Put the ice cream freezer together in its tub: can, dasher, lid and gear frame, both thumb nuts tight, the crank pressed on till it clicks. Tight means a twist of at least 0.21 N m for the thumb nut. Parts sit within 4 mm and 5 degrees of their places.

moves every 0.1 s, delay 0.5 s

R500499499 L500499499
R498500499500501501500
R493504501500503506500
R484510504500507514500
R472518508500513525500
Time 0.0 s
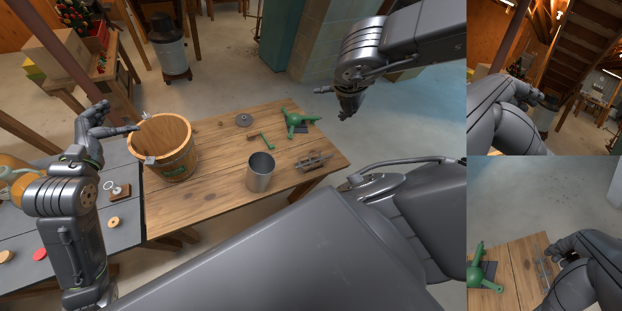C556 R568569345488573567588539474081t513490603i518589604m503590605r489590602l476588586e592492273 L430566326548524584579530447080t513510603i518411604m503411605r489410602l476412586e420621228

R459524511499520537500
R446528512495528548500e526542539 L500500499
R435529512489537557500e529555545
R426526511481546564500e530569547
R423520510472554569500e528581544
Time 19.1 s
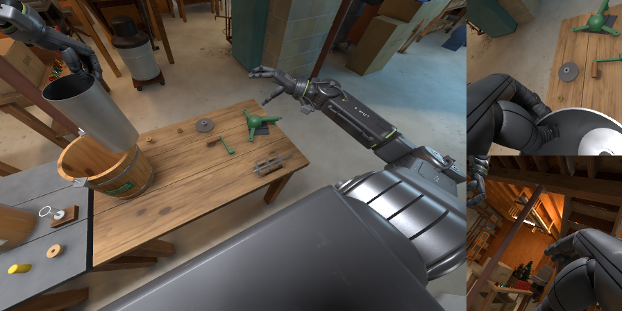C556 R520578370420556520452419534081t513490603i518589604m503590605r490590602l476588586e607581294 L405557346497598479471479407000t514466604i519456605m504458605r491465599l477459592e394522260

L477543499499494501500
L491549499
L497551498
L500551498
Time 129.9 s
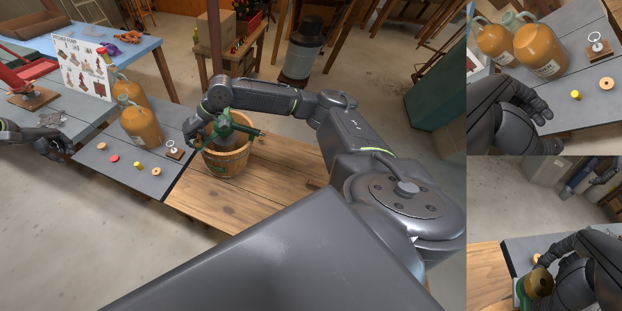C556 R468606336500600499402500480013t506521604i519554605m505538558r491535552l482534547e564570333 L376595317503597477500477403022t513479605i518444606m504443606r489443603l477441592e375538230

Rt498496500i502503500
Rt492500500i508500500
Rt487504500i513497500
Rt486507500i513494500
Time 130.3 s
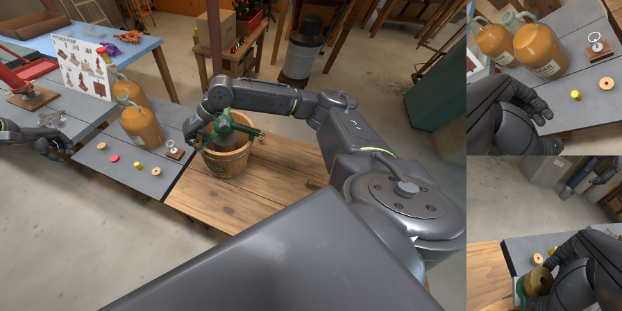C556 R468606336500600499402500480017t511518605i513556605m505538558r491535552l482534547e564570333 L377595317503597477500477403022t513479605i518444606m504443606r489443603l477441592e375538229

Rt493508500i508493499
Rt502510500i500490499
Rt509513499i494487497
Rt510513499i492486496
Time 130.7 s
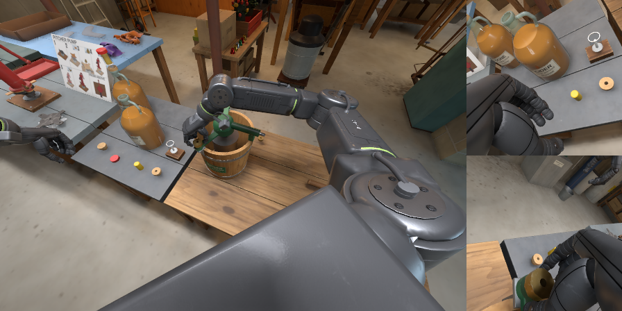C556 R468606336500600499402500480022t506514605i518559606m505538558r491535552l482534547e564570334 L376595317503597477500477403022t513479605i518444606m504443606r489443603l477441592e375538230

Rt511508499i493489496
Ri493489496
Rt511508499i492489496
Rt511509498i492489495
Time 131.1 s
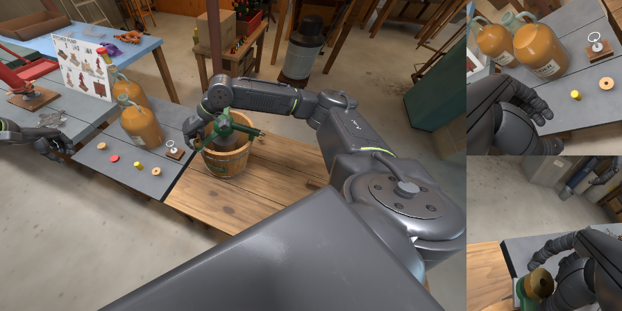C556 R468606336500600499402500480009t498523605i528552605m505538558r491535552l482534547e564570334 L376595317503597477500477403022t513479605i518444606m504443606r489443603l477441592e375538230

Rt511510497i492489495
Rt512511497i494489495
Ri495488496
Rt509513497
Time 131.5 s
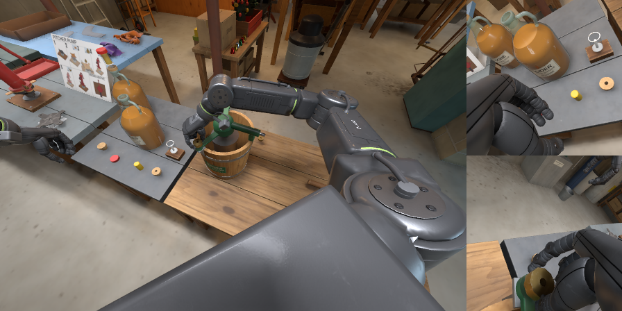C556 R468606336500600499402500480009t501523605i525552606m505538558r491535552l482534547e564570333 L376595317503597477500477403022t513479605i518444606m504443606r489443603l477441592e375538230

hold
Rt501497500i498502500
Rt500494500i498505500
Rt499495500i500505500
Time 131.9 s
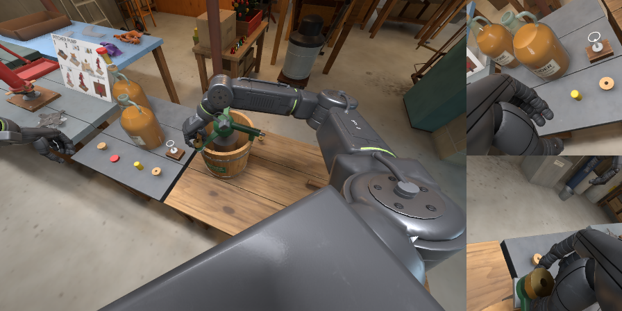C556 R468606336500600499402500480014t508519605i517555605m505538558r491535552l482534547e564570333 L376595317503597477500477403022t513479605i518444606m504443606r489443603l477441592e375538230

Rt494498500i505502500
Rt489502500i512498500
Rt486506500i514494500
Rt490507500i510493500
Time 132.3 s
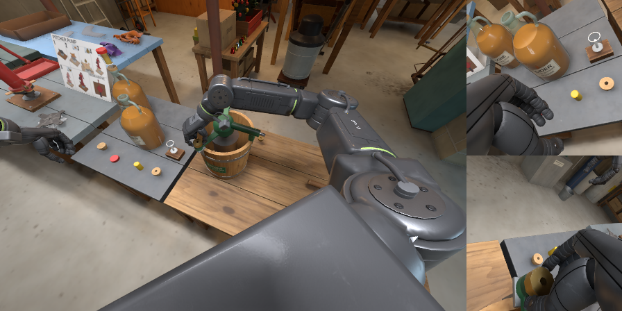C556 R468606336500600499402500480018t512517605i513557606m505538558r491535552l482534547e564570333 L376595317503597477500477403022t513479605i518444606m504443606r489443603l477441592e375538230

R501500499t498509500i502492499
Rt506512499i495488497
Rt510514499i493486496
Rt511508499i493489496
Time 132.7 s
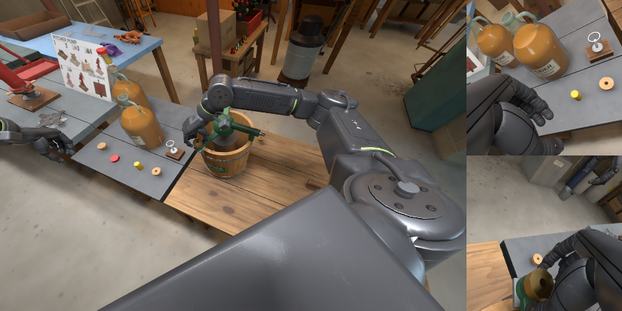C556 R468606336500600499402500480021t504515605i521559606m505538558r491535552l482534547e564570334 L376595317503597477500477403022t513479605i518444606m504443606r489443603l477441592e375538230

hold
Rt511507499i493490496
Rt510508499i493490496
Rt511509498i493490496
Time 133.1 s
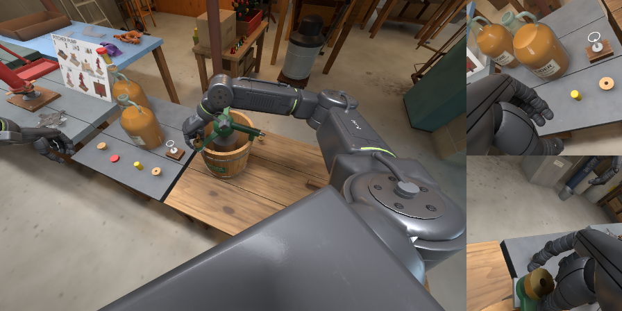C556 R468606336500600499402500480008t499524605i527551605m505538558r491535552l482534547e564570334 L376595317503597477500477403022t513479605i518444606m504443606r489443603l477441592e375538230

Rt511510497
Rt511512497i495489496
Rt510512497i496488496
Ri497488496
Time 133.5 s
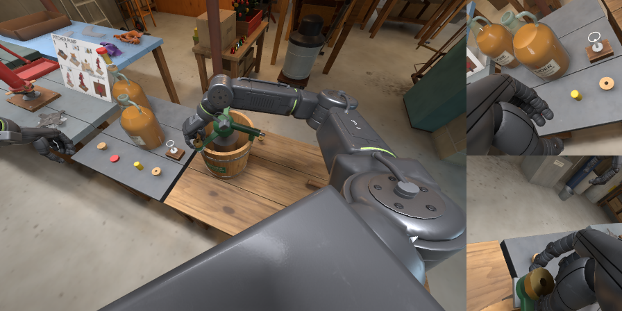C556 R468606336500600499402500480010t502522605i524552605m505538558r491535552l482534547e564570333 L376595317503597477500477403022t513479605i518444606m504443606r489443603l477441592e375538230

Rt503498500i497502500
Rt501495500i498505500
Rt500495500i499505500
Rt496497500i503503500
